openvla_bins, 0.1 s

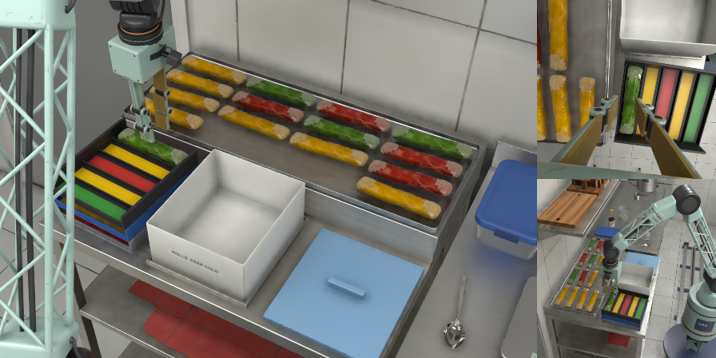R -256 -120 1659, 0 72 69, -54 58 -60, 41. Base. Camera 1209, 0 -72 -69

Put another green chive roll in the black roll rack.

143 120 134 128 126 128 79 128 128 128
